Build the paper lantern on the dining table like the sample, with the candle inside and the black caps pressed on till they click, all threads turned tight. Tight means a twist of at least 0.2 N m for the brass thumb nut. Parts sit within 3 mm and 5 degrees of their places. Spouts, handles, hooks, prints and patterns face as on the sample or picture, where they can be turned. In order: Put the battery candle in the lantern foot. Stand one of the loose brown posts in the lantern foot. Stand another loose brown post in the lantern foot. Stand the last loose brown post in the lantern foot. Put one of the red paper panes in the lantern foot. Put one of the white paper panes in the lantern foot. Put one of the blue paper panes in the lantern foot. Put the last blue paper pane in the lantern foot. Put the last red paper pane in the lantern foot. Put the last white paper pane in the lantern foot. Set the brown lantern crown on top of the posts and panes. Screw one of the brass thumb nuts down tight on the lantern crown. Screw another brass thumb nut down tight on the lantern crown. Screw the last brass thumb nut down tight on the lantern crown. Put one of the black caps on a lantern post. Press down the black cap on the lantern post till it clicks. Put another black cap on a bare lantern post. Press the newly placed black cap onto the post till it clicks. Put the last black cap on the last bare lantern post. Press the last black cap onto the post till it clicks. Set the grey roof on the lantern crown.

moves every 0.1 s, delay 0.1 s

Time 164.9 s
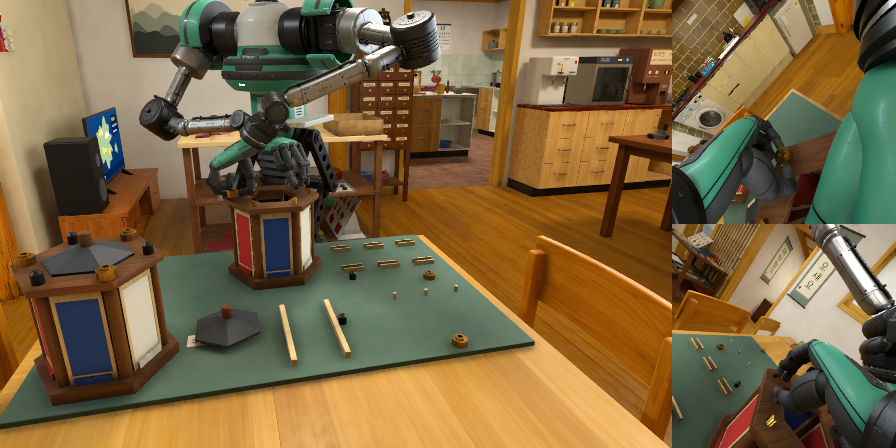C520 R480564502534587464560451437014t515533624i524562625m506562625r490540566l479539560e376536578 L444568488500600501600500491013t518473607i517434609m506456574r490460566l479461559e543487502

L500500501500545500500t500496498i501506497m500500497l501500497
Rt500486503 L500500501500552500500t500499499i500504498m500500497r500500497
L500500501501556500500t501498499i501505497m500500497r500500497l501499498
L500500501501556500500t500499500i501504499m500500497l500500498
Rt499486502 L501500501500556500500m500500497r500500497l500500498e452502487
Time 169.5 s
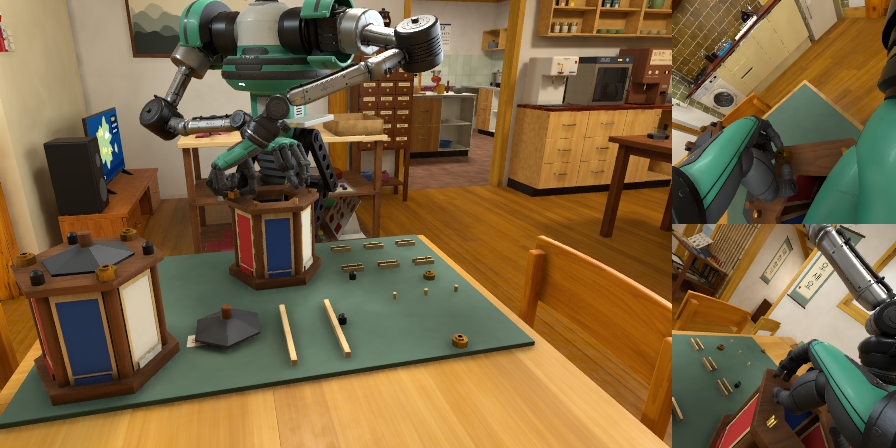C520 R480564502534587464560450437015t515532624i524562625m506562625r490540566l479539560e377536578 L445569487500600501599500513013t517473606i517433608m506457574r490460566l479460559e546489504

L500501500501527499500t500498500i500499500
L500501499501533499500t499499499i500504498m500500499
L499500500500540500500t500495497i502509496m500500497r500500497l500500498
L499500500500548501500t500492496i502513494
L499500500501554501500m500500497r500500497l501500497e462509483
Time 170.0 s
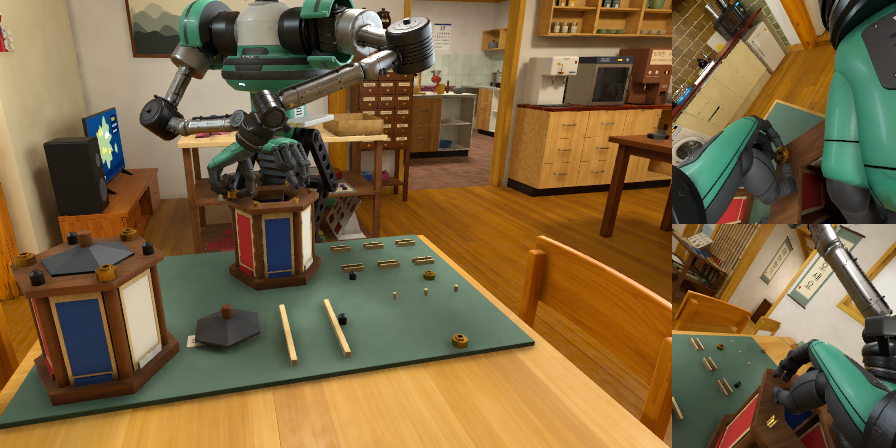C520 R480564502534587464560450437014t515532624i524562625m506562625r490540566l479539560e377536578 L445569487501600500593499463011t518471606i517434608m506457573r490460565l479460559e540491500

L499499500501556500500t501490496i502512495m500500497r500500497
L499499501500556500500m500500497l501499498
L499499501500556500500m500500497r500500497l500500498e452502488
L500500501500557500500m500500497l500500498
L500500501500557500500m500500497r500499497l500500498
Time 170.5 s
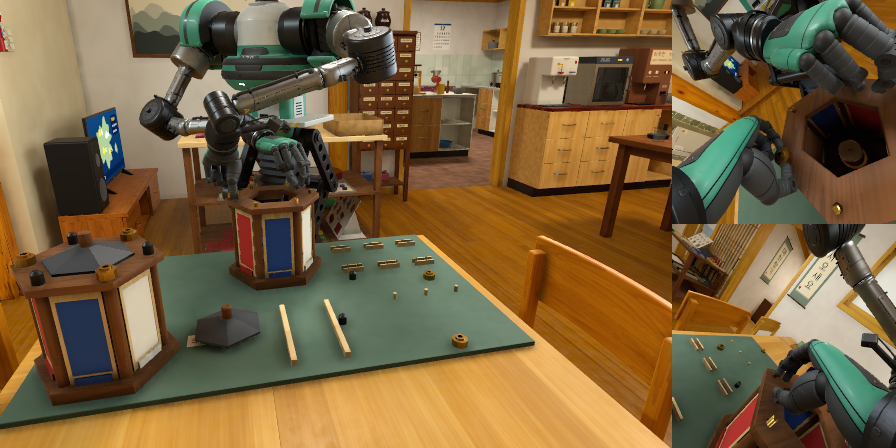C520 R480564502534587464560451437015t515532624i524562625m506562625r490540566l479539560e377536578 L445569488500600501519501402011t517472606i517435608m506456568r490460561l479460555e518494493

L500500501500556499500e460495496
L501500501499556499500m500500497r500499497l500499498
L501500500499556499500
L501500500499556500500e481491500
L501500500499546500500t500490496m500498499r500499499l500499499
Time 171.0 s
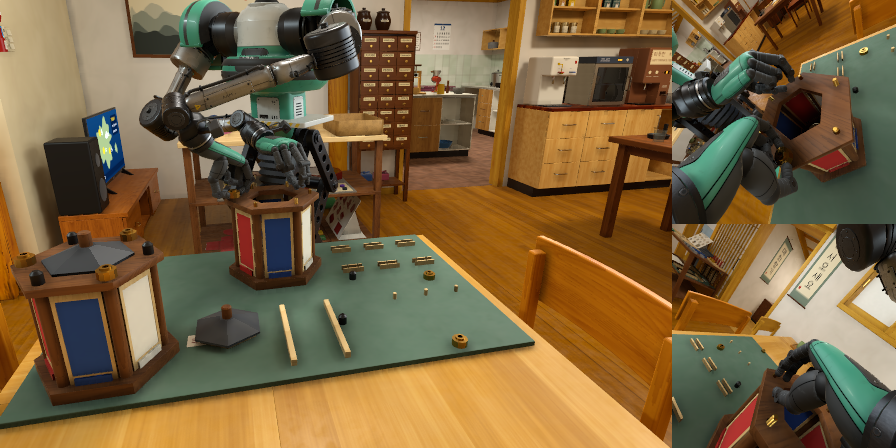C520 R480564502534587464560450437014t515532624i524562625m506562625r490540566l479539560e377536578 L445569488500600501426501433011t518472606i517435608m506456564r490459557l478459552e499493491

L501499500499525499500
L501500499499508499500
hold
hold
L500500499500500500500
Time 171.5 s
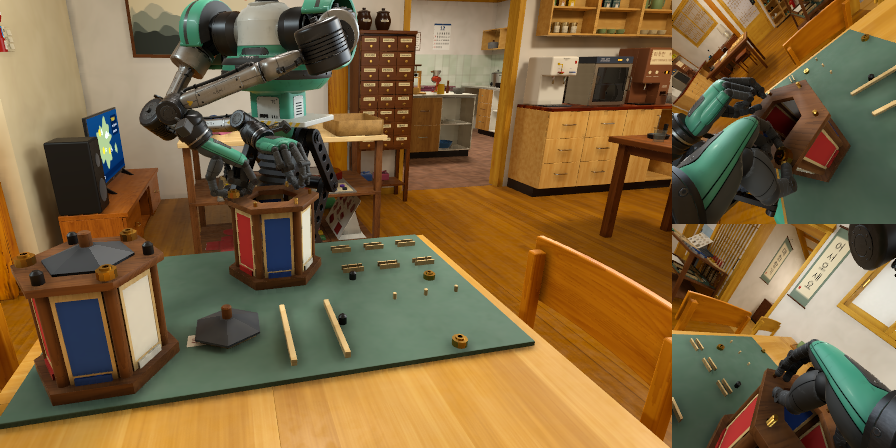C520 R480564502534587464560450437014t515532624i524562625m506562625r490540566l479539560e377536578 L445569488500600501405501469011t517471606i517435608m506455563r490458556l478458551e496490491

L500500499500499500500t501492497i502510495r500499500
L500500500500495500500t501497499i501504498
L500500500500487500500t500501500i500499500r500501500
L500500499500471500500t500502500r500501500e507503500
L500500499500454501500t500502500i500498500
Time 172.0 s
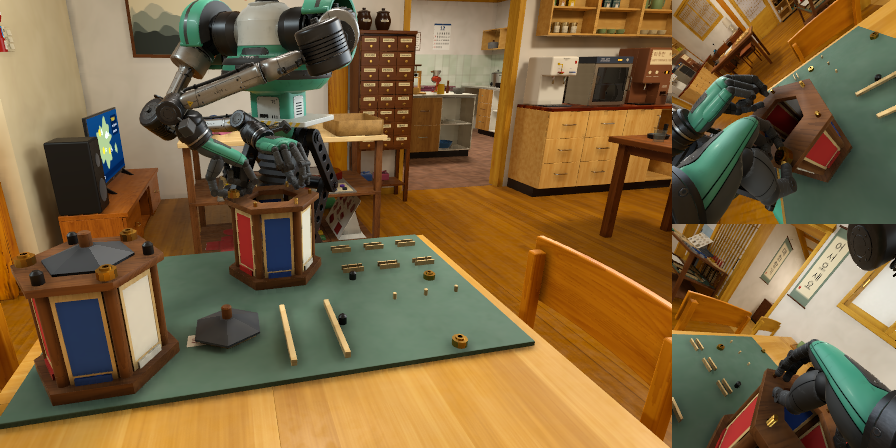C520 R480564502534587464560450437014t515532624i524562625m506562625r490540566l479539560e377536578 L445569488500600500408501461012t517472607i518435608m506455563r490458556l478458551e496491491

L500500498500446501500t500503500i500498500
L500500498500444500500t500505501i499494500m500500501r500500501l500500501e528505501
Rt498484503 L500500498500443500500t500504500i499495499m500501505r500500503l500502504
L500500498500443501500t500501499m500502507r500501504l500501503
L501500498500443501500i500500499m500502508r500501507l501502505e547500507
